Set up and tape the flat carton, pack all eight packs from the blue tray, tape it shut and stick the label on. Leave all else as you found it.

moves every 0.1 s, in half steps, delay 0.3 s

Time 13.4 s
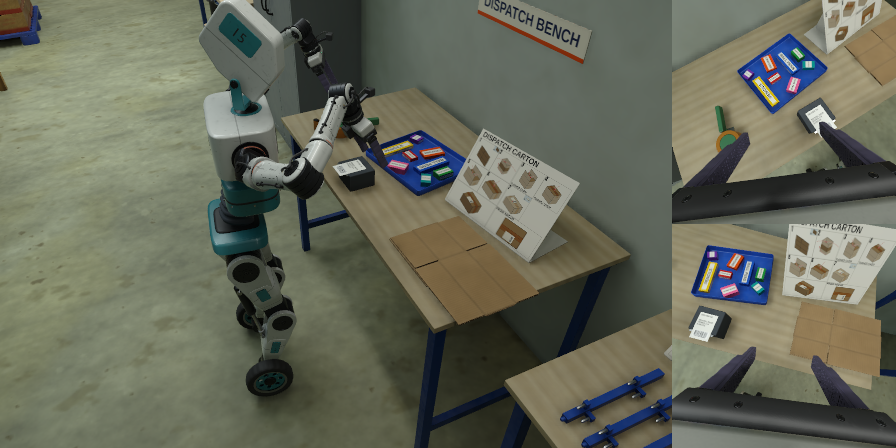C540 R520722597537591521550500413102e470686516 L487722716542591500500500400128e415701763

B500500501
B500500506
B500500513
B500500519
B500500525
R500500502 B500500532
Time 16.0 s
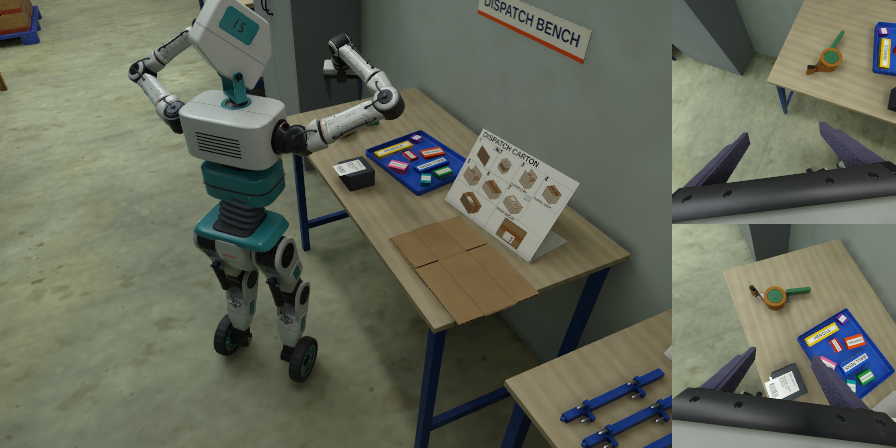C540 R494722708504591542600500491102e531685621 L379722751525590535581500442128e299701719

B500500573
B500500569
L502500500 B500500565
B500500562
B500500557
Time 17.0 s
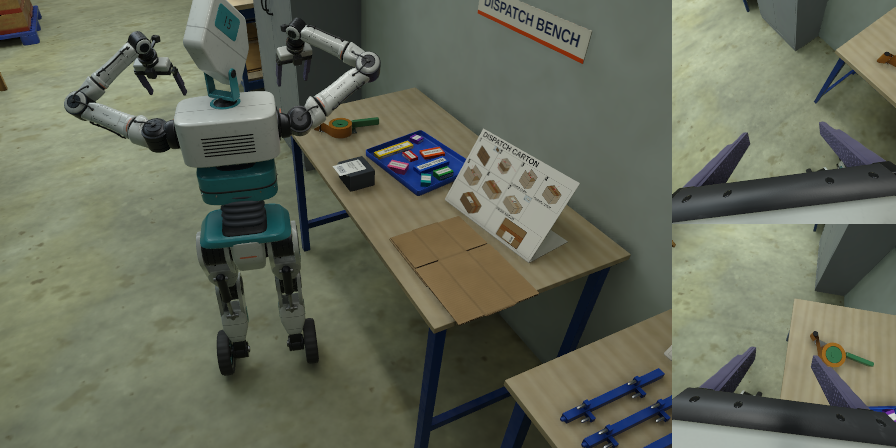C540 R440722745482591538590500543102e516685689 L319722724504590542600500491128e266701656

L502500502 B500500523
R502500500 B500500516
B500500510
R502500500
B496500500
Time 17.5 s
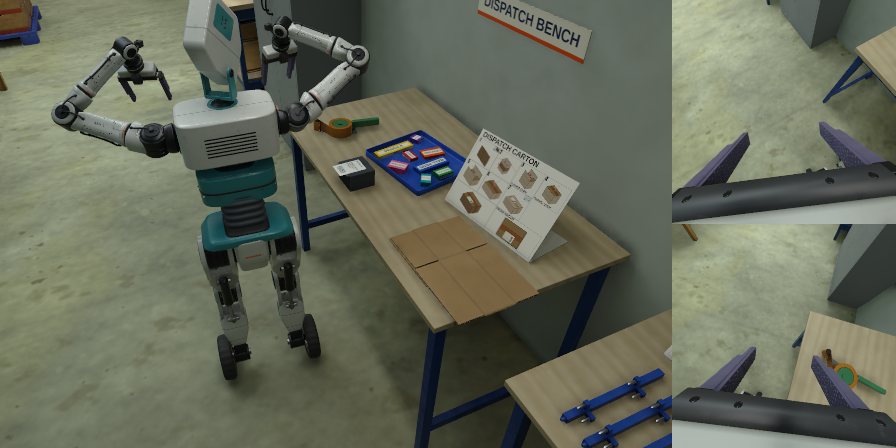C540 R425722750478591535584500554102e508686703 L308722713499590543600500504128e264701639

B489500499
B482500500
B476500501
R500498498500502500500 B469500501
L500500500 B463500500
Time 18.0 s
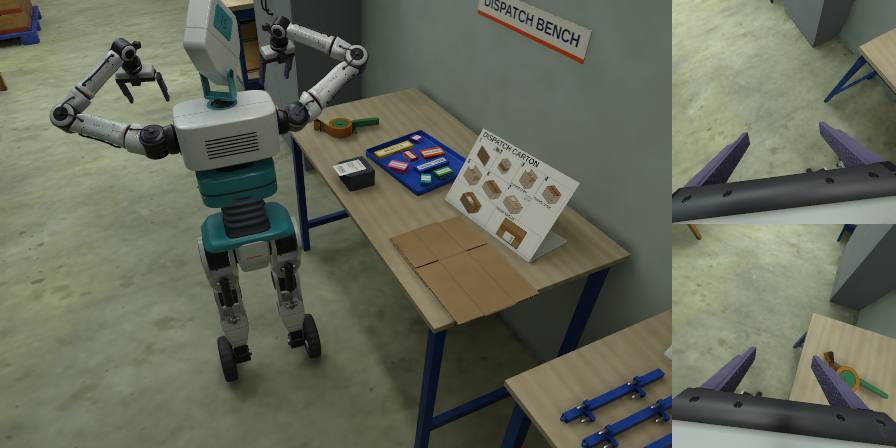C540 R424723748477591535583500555102e507686703 L307723710498591542600500505128e264701635

B457500500
B451500500
B447500500
B443500500
B439500501
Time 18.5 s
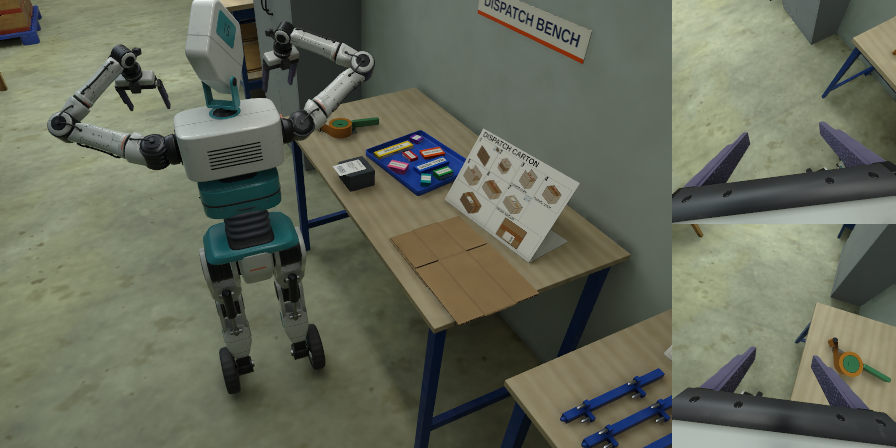C540 R430722731477591535584500555102e513686686 L313722692498591542600500505128e270701617

B435500501
B433500500
B431500500
B430500500
B430500501
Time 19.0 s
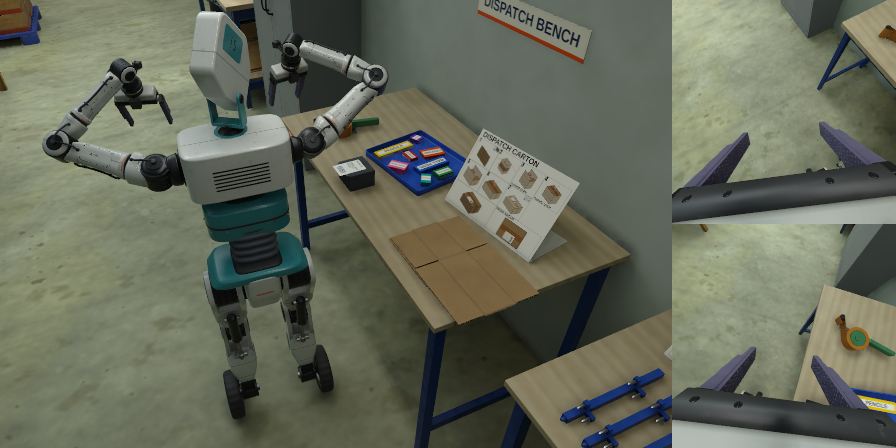C540 R439722700477591535584500555102e523686655 L323722661498591542600500506128e280701586

B430500501
B430500500
B432500500
B434500500
B437500501
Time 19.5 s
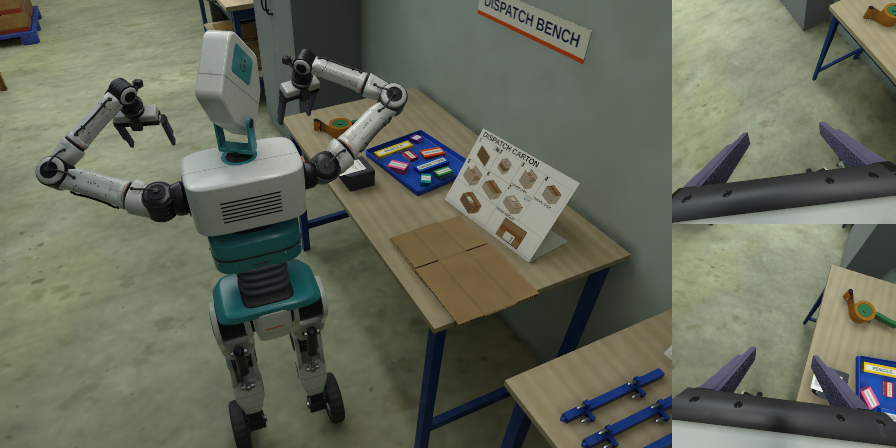C540 R451722663477591535584500555102e535686618 L335722624498591542600500506128e292701549

B441500501
B445500500
B449500500
B454500500
B460500500
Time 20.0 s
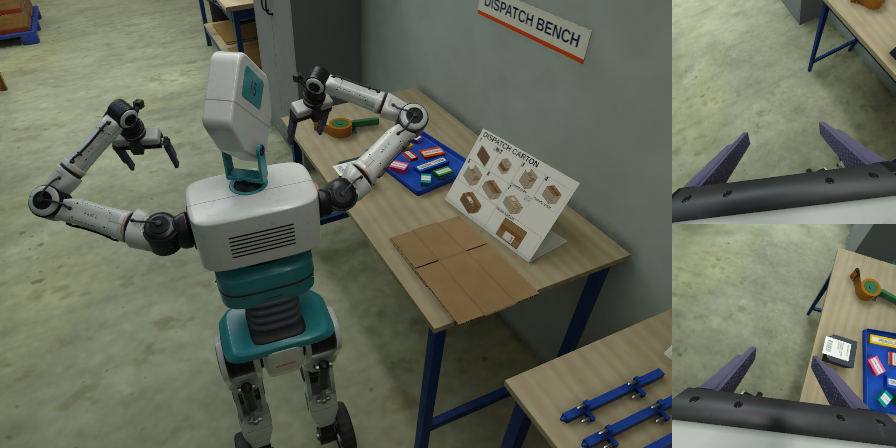C540 R463722628477591535583500555102e546686584 L346722589497590543600500506128e303701514

B466500500
B472500500
B479500500
B486500500
B493500500
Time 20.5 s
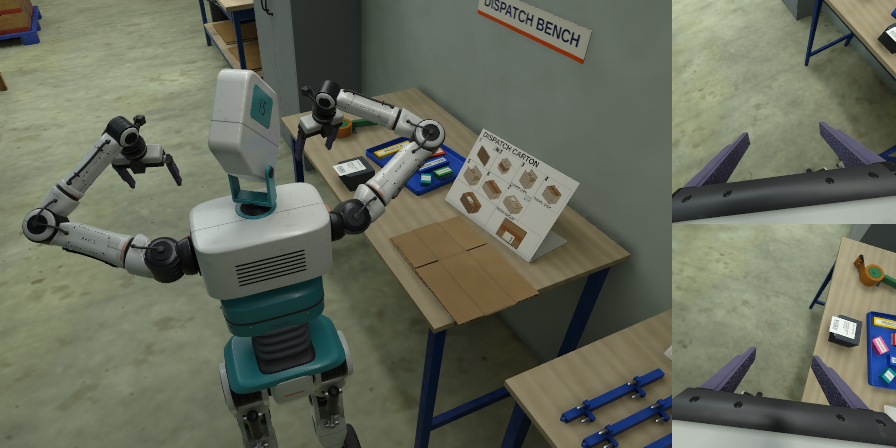C540 R470722605477591535583500555102e554686561 L354722566497590543600500506128e311701491

B498500498
B500500492
B500500482
B500500472
R504500499 L502500502 B500500463
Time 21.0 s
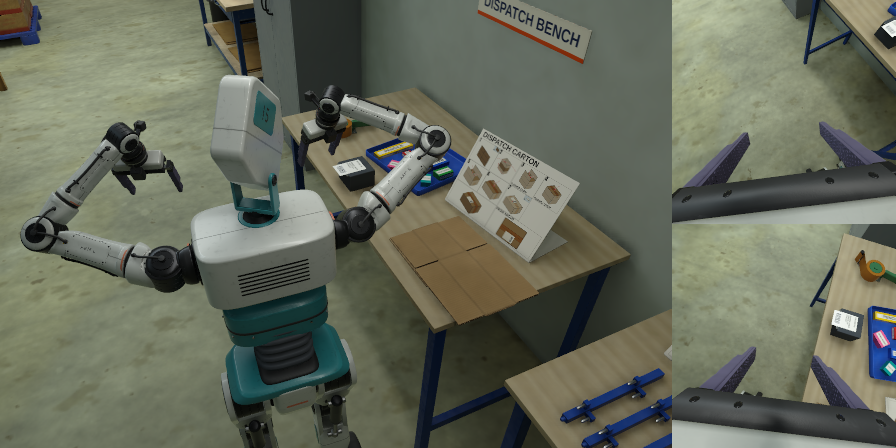C540 R473722599477591535584500555102e556686554 L356722560498590543600500506128e313701485

L502500502 B500500455
B499500448
B499500441
B500500435
R502500500 L502500502 B500500430
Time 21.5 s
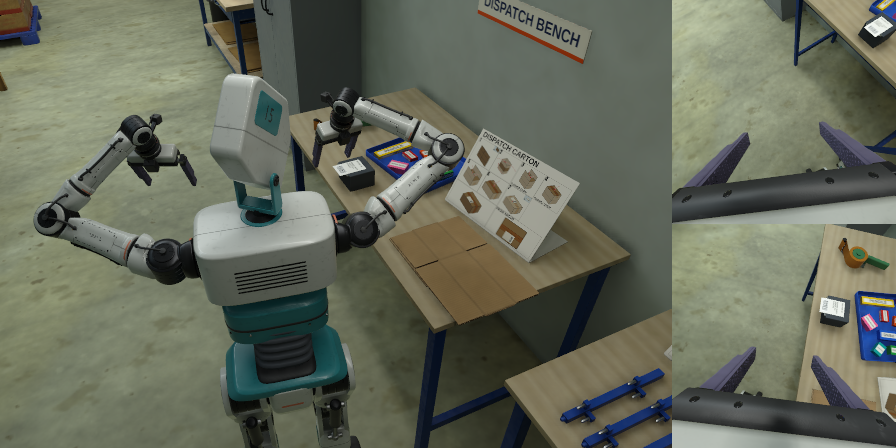C540 R487722595481591537589500545102e565686541 L366722570503591542600500494128e315701501

B500500426
B500500423
B500500421
B500500421
B500500421
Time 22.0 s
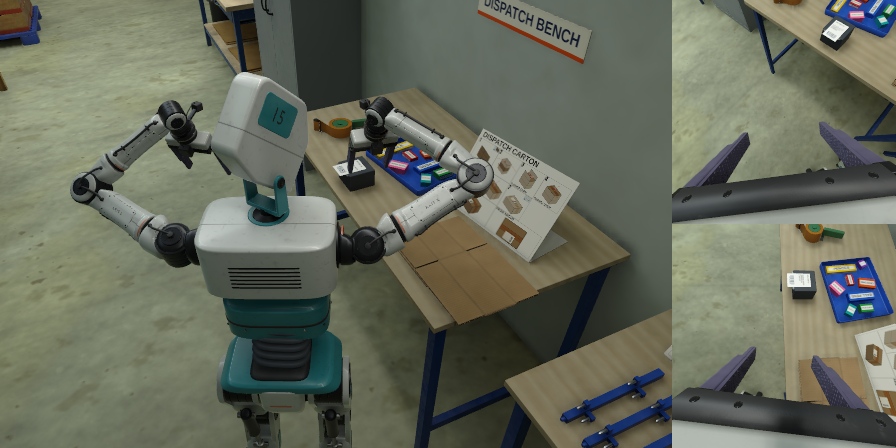C540 R516722581491591541598500521102e577686509 L393723588513591540595500469128e326701535

B500500423
B500500426
B500500430
B500500435
B500500441
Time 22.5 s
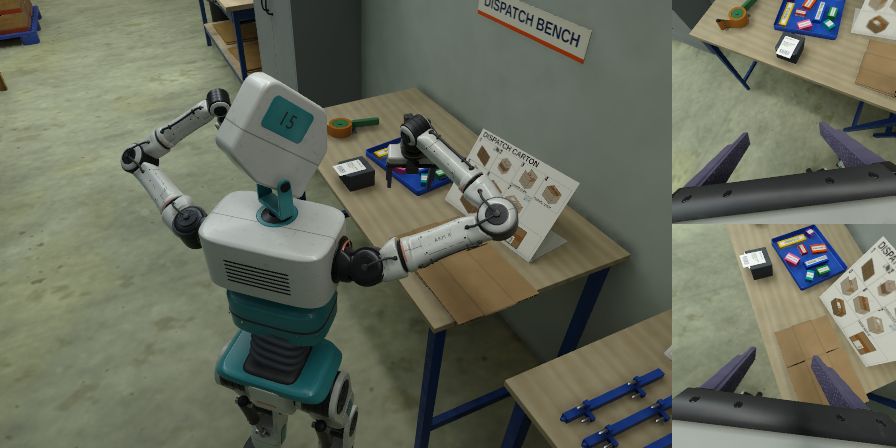C540 R545722556504591542600500490102e581686469 L430722600525591534581500442128e349701569

L498500500 B500500448
B500500456
R498500502 B500500464
B500500473
L498500500 B500500482
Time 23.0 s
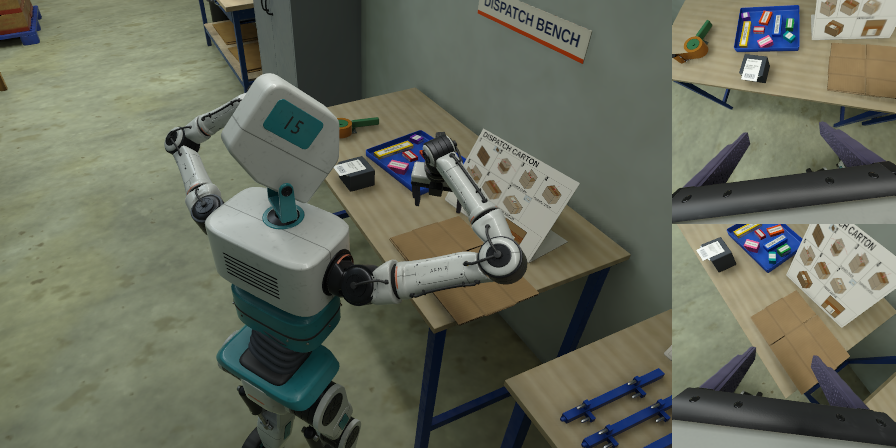C540 R561722531514591540594500466102e575686437 L460722601532591527565500424128e374701590

R498500502 B500500491
L498500500 B502500493
B506500483
R502500500 B511500467
R504502497 B516499452
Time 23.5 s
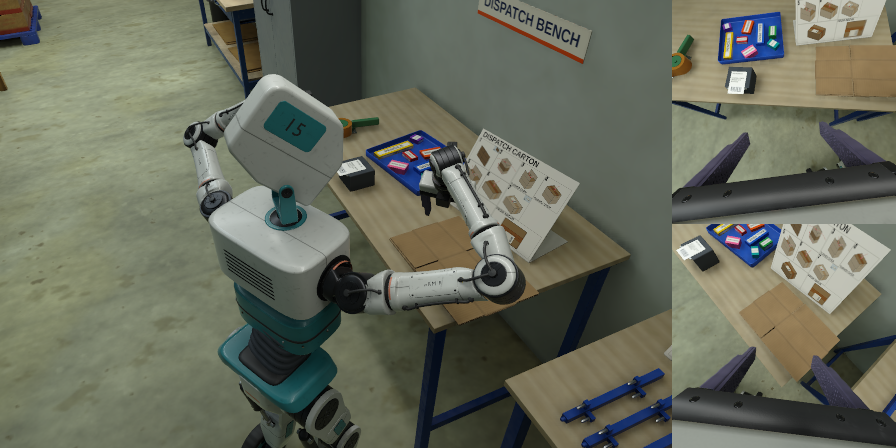C540 R565722520518591538591500458102e571686426 L471722599535591524557500418128e385701597

L504500499 B519499441
L504500499 B521499434
B522499432
B522498433
R502500498 B520499438
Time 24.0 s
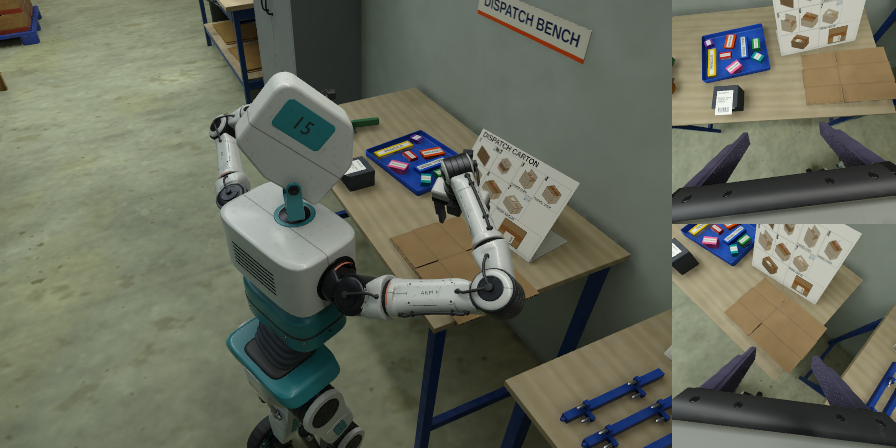C540 R575722508523591535584500445102e567686414 L493722600538591519545500411128e407701609

R502500498 B517499446
B513499458
B508500473
R498500502 B503500488
L494500503
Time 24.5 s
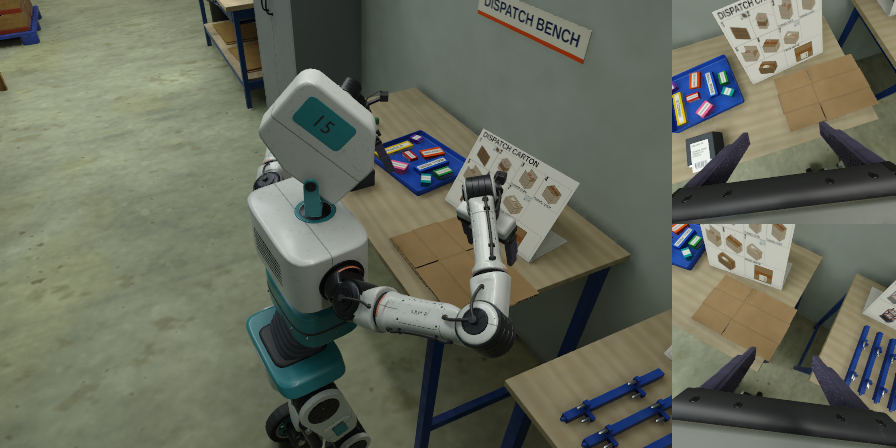C540 R588722484531591529568500427102e557686395 L530722593541591509522500403128e449701623

hold
R500500500 L500500500
hold
hold
hold
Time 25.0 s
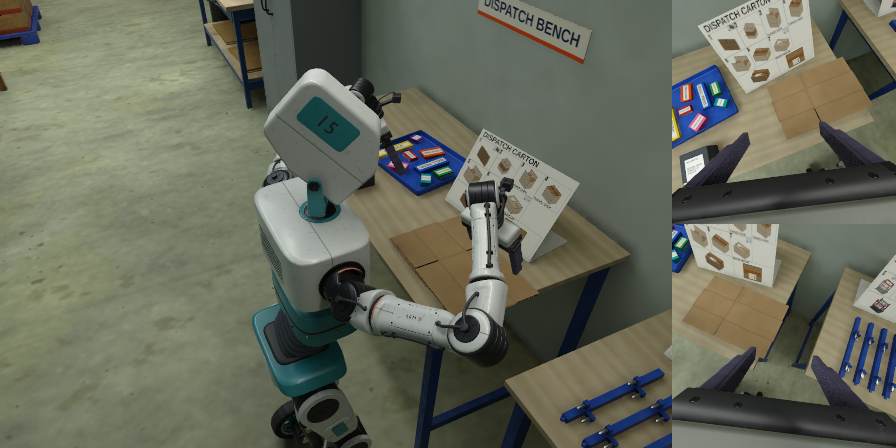C540 R589722479532591527564500423102e554686391 L536722591542591507517500402128e457701625

R516544514509506503483 L514538514487474496482
R535588529515510506466 L531574528472448492463
R544604534517512507500 L538588533467440493500
R542602534519512507460e511538494 L536588533468440493460
R540602532521512507466e512538498 L533586531468438491460
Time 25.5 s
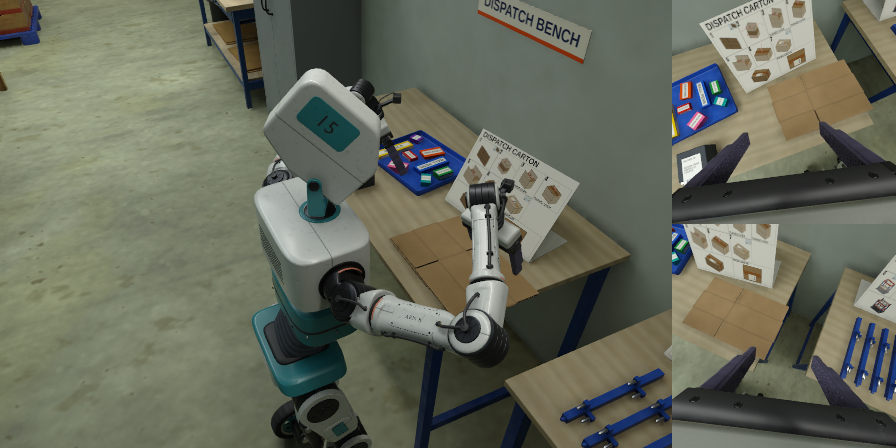C540 R590726480532590529563502422102e555688391 L538726592542590507525496403128e457703625

R540600532521512507470e514536502 L533586531468438491460
R542602532519514507500 L536586533468440491473
R542602532519514507483 L538586534470440491475
R542602534519512507500 L536586535468438491500
R542600532521512505483 L536586533468438491481
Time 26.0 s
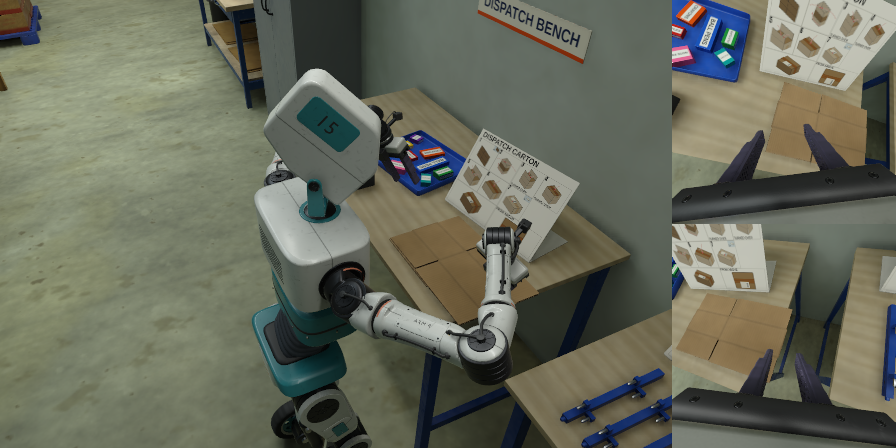C540 R602754490529587541553521418034e559698391 L548750601545589505572467439062e452713626

R542600532521514505500e525534528 L536586533468438491500
R539594530519512505500 L536586533470438491482e514526498
R525558518511506504500 L536586535470440491500e516526497
R509520505504502501500 L533580531470444491500e518526497
L519548519483464493500
